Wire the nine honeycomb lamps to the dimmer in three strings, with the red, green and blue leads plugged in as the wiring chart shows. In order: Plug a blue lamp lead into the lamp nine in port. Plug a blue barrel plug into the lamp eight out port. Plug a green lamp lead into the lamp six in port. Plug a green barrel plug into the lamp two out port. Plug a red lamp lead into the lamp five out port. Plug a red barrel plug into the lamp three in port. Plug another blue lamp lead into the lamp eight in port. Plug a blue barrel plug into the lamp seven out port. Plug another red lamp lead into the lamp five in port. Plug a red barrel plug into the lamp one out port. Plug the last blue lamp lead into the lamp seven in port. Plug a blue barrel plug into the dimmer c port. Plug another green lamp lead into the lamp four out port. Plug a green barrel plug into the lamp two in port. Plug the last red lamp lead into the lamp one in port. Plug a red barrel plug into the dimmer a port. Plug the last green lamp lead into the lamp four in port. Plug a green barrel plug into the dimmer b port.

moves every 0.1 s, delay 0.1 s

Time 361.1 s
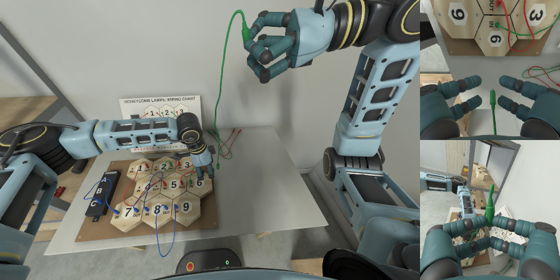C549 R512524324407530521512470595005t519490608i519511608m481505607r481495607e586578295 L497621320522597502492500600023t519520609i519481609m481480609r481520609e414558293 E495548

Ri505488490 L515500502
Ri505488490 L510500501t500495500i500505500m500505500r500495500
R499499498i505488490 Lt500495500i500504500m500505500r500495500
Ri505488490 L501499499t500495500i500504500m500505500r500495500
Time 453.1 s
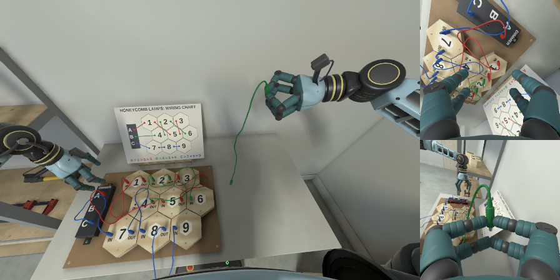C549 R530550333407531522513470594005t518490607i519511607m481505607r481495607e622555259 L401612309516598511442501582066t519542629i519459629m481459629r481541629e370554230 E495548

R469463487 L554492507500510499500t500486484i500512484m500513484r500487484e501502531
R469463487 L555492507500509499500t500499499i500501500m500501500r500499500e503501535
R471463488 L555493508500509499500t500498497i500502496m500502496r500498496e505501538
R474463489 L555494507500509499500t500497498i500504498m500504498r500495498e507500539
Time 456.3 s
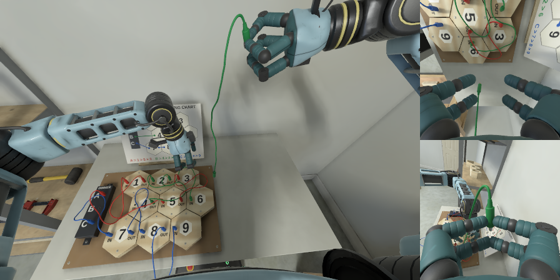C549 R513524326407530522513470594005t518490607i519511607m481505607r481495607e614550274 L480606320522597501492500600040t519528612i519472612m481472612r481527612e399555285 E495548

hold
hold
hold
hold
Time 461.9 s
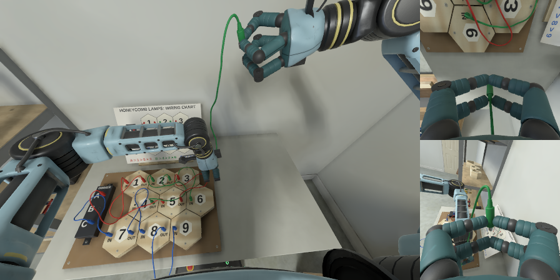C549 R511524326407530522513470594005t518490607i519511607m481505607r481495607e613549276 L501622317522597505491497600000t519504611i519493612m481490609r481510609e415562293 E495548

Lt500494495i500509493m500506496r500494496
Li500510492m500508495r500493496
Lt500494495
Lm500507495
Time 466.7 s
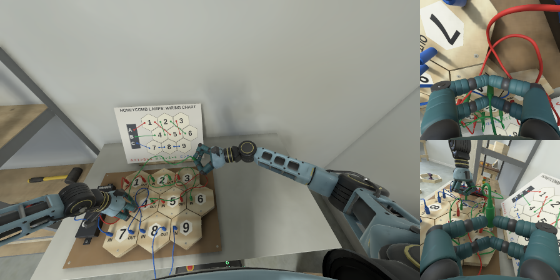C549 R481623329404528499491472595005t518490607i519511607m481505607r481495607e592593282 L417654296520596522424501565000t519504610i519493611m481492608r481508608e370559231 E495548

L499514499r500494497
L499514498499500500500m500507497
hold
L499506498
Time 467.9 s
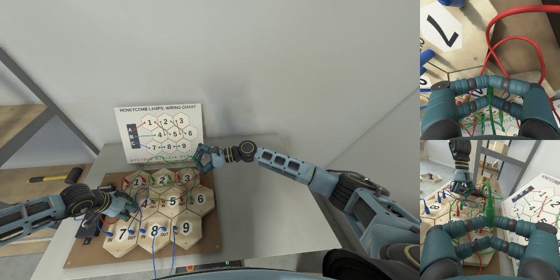C549 R481623328404528499491472596005t518490607i519511607m481505607r481495607e593593282 L417655296520596521424501565000t519504610i519493611m481492609r481508609e370560231 E495548

L501498499501500500500t500499497i500504495m500503497r500498497
Lt500509499i500494497m500494499r500505499
Lt500512499i500488499m500489500r500511500
L500498499t500513500i500488500m500488500r500511500
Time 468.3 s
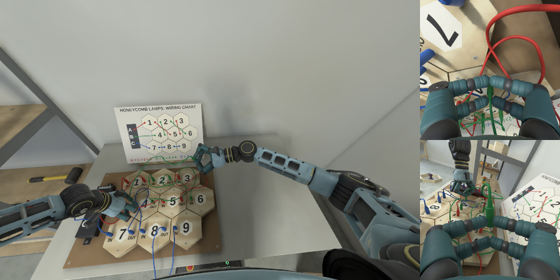C549 R481623328404528499491472596005t518490607i519511608m481505607r481495607e593593282 L417655296520595522424501565006t519511609i519489609m481487609r481513608e370559231 E495548

L500497499t500509500m500493500
L500493499m500497500r500503500
L501487499
L501475499
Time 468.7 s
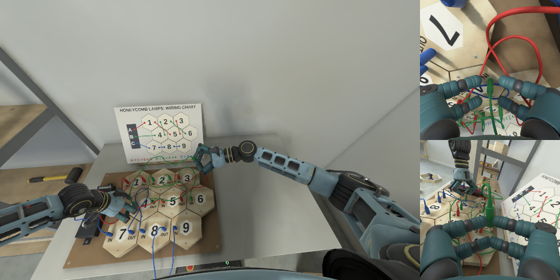C549 R481623328404528499491472596005t518490607i519511608m481505607r481495607e593593282 L416653296520595522424501565023t519520609i519481609m481480609r481520609e370559230 E495548

L503462500
L508449503503500497500
L517440506505501494500
L529438511507501493500
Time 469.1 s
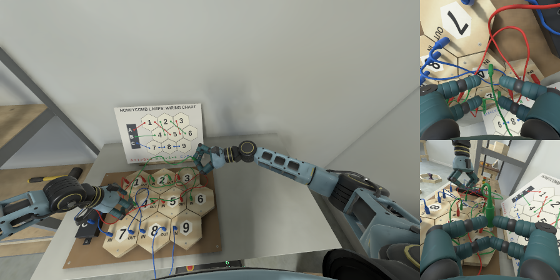C549 R481623328404528499491472596005t518490607i519511608m481505607r481495607e593593282 L418640296521595524424501565024t519520609i519480609m481480609r481520609e370556225 E495548

L539441515507501493500
L548447520507501493500
L553452522506501493500
L558457524506501493500
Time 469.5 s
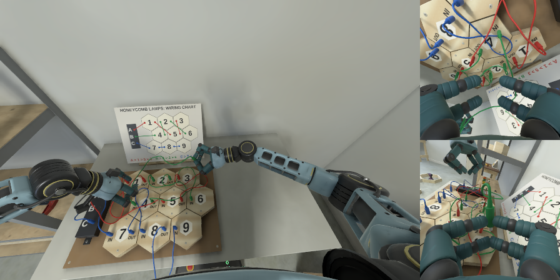C549 R481623329404528499491472596005t518490607i519511608m481505607r481495607e592593282 L431621302528591531425501566024t519520609i519480609m481480609r481520609e370555224 E495548

L561461524507500493500e503502554
L564466524507500493500
L565471524507501493500
L567478524507501492500
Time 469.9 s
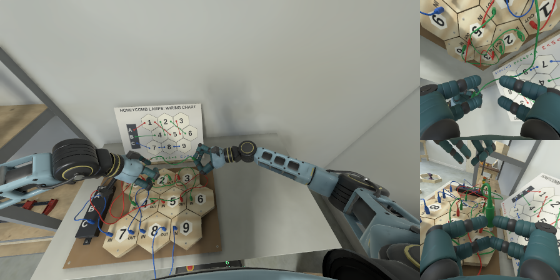C549 R481623328404528499491472596005t518490607i519511608m481505607r481495607e592593282 L453607312536585538425502566024t519520609i519480609m481480609r481520609e372556246 E495548

L567485523508501492500
L557493518508500492500
L543499512506500494500e520505536
L526501506504500496500
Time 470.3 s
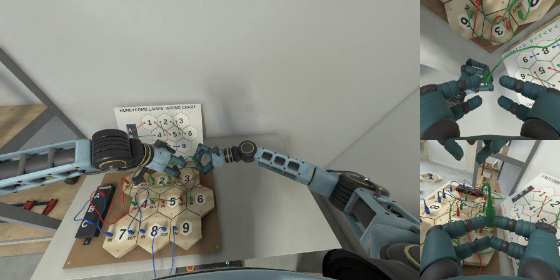C549 R481623328404528499491472596005t518490607i519511608m481505607r481495607e592593281 L471604318542580543425503567024t519520609i519480609m481480609r481520609e378557261 E495548

L512501501
hold
hold
hold
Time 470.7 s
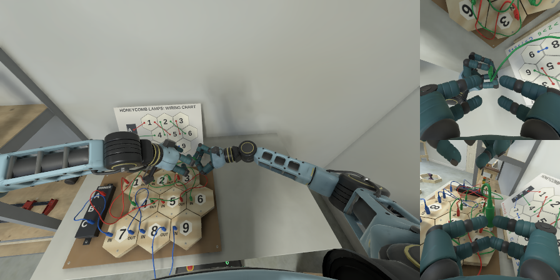C549 R481623328404528499491472596005t518490607i519511608m481505607r481495607e592593282 L476604319544578545426503567024t519520609i519480609m481480609r481520609e381558266 E495548

hold
hold
L500500499
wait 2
L502507501
L505515504
L508523507501500500500
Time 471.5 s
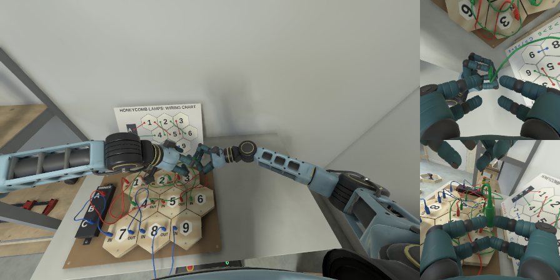C549 R481623328404528499491472596005t518490607i519511608m481505607r481495607e592593282 L476606320544578545426503567024t519520609i519480609m481480609r481520609e382559267 E495548

L509527508501500501500
L508525507
L507520505
L504512503
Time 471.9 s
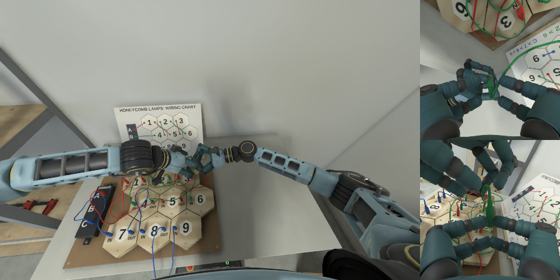C549 R481623328404528499491472596005t518490607i519511608m481505607r481495607e592593281 L479614323543578545426502567024t519520609i519480609m481480609r481520609e384562269 E495548

Rt500507496i501488491 L502507502
hold
hold
hold
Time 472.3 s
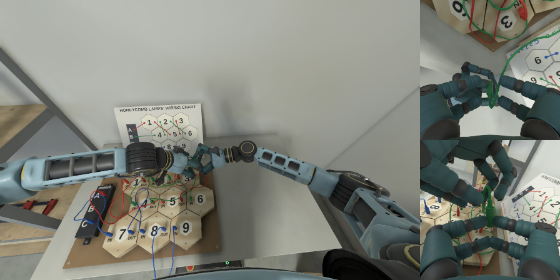C549 R481623328404528499491472596005t518490608i519511608m481505607r481495607e592593282 L480616324543578546426502567024t519520609i519480609m481480609r481520609e385564271 E495548

hold
hold
hold
hold
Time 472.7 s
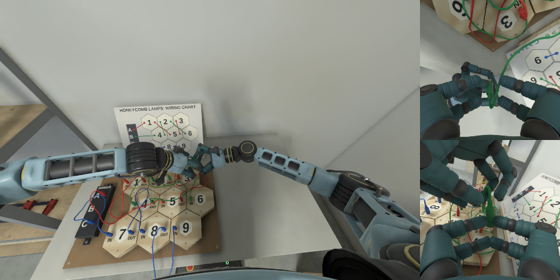C549 R481623328404528499491472596005t518490608i519511608m481505607r481495607e592593282 L480616324543578546426502567024t519520609i519480609m481480609r481520609e385564271 E495548

L501501499t500496500i500505500m500505500r500496500
L502502499500501501500t500495500r500495500
L502502499t500495500i500505500m500505500
Lt500495500i500505500m500505500r500495500
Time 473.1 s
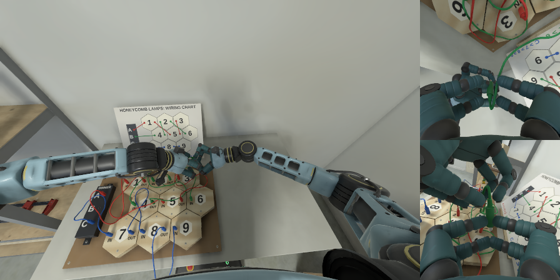C549 R481623328404528499491472596005t518490608i519511608m481505607r481495607e592593282 L480617324543578545426502567016t519516609i519484609m481484609r481517609e385564271 E495548

Lt500495500i500505500m500505500r500495500
Lt500495500i500505500m500505500r500495500
Lt500495500i500505500m500505500r500495500
Lt500495500i500505500m500505500r500495500
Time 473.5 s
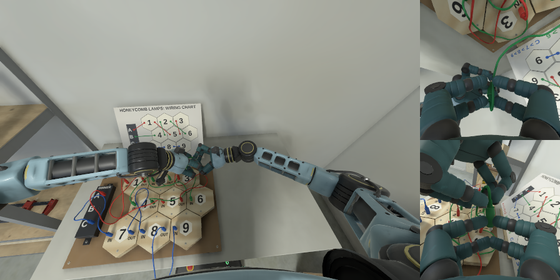C549 R481623328404528499491472596005t518490608i519511608m481505607r481495607e592593282 L480617324543578545426502567003t519509609i519490609m481490609r481511609e386564271 E495548

Rt500507495i501489491 Lt500495500i500505500m500503500r500498500
Lt500495500i500505500m500499500r500501500
Lt500495500i500505499
Lt500494499i500506498
Lt500498498i500503497m500502499r500499499
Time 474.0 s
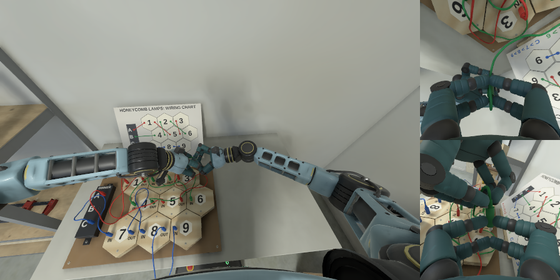C549 R481623328404528499491472596005t518490608i519511608m481505607r481495607e592593282 L480617324543578545426502567000t519505610i519493611m481490610r481511609e386564271 E495548

Lt500497496i500506495m500505497r500495497
Ri501489491 Lt500495495i500509493m500508495r500492496
Ri501489491 Lt500494495i500510492m500508494r500492495
Ri501489491 Li500510493m500508495
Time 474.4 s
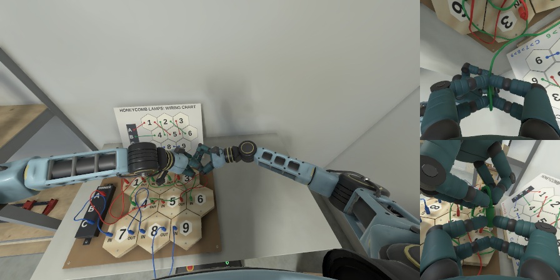C549 R481623328404528499491472596005t518490608i519511608m481505607r481495607e592593282 L480617324543578545426502567000t519505610i519493610m481492609r481509609e386564271 E495548

R500499499499498500500t500504497i501494496m500495496r500505496
R500499498497494498500t500500501i500499500m500500501r500500501
R500499498497492497500t500498500i500502500m500502500r500498500 Lm500507495
Rt500496500i500504500m500504500r500496500
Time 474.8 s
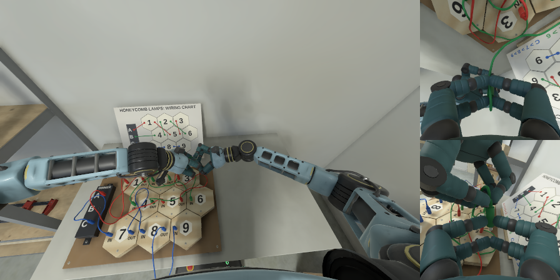C549 R481623328404529495487474596007t518489609i519512609m481506608r481494608e591592283 L480617324543578545426502567000t519505609i519494610m481492609r481509609e386564271 E495548

Rt500491500i500509500m500512500r500488500
Rt500490500i500510500
Rt500495500i500505500m500509501r500491501
R501500499t500499500i500501500
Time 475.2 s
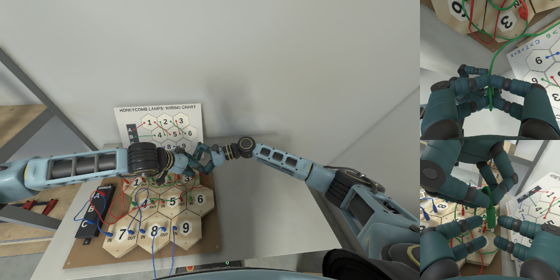C549 R481623328405530491483475595023t518481609i519520609m481515608r481485608e591592284 L480617324543578545426502567000t519505609i519494610m481492609r481509609e386564271 E495548

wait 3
Rm500501500
hold
R499500498
hold
hold
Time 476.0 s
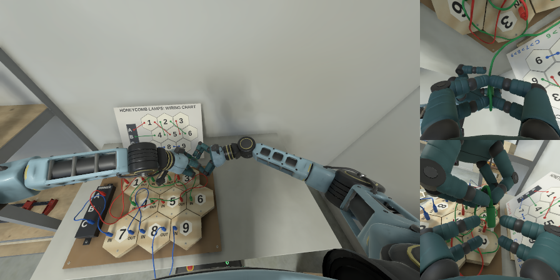C549 R481623328405530491483475595025t518480609i519521609m481520609r481481609e590592284 L480617324543578545426502567000t519505609i519494610m481492609r481509609e386564271 E495548

hold
hold
R507497500 L491498497499501502500
R515494501 L478497495498504505500e489488488
R528490502 L458496489496506507500e478482472
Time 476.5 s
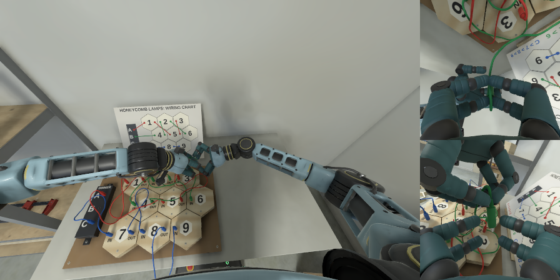C549 R481623328405530491483475595025t518480609i519521609m481520609r481481609e591592284 L479617323543579545426501568000t519505609i519494610m481492609r481509609e385564271 E495548

R540488502498501498500 L441495483495507509500
R553491499489505488500 L430496479494507509500
R562497496478510475500 L426498476494507508500
R569501494470517466500 L424500476494507507500
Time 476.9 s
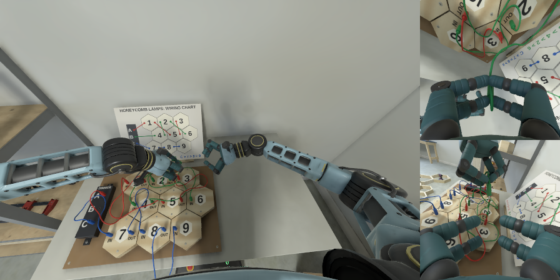C549 R496620328407537492485483597025t518480609i519521609m481520609r481481609e602584279 L459616318538585537432498573000t519505609i519494610m481492609r481509609e374558253 E495548

R572503493467522461500 L424502475495507506500
R576504493467529458500 L424504475495506506500
R578505493469534456500 L425507475495506506500
R581506493473539455500 L425509475495506506500
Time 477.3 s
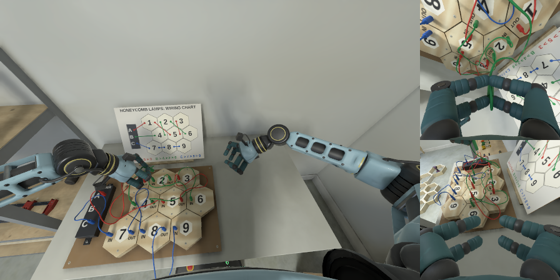C549 R517622327425566493506517598025t518480609i519521609m481520609r481481609e610572276 L437617312535589530438498578000t519505609i519494610m481492609r481509609e370556236 E495548

R583506493478543455500 L425511475495506506500
R584506493483547455500e511479487 L425514475495507506500e504498464
R582506493489547456500e508485489 L426519474494507507500e504500472
R568505494494541463500e504490494 L428524475494507507500e503502481
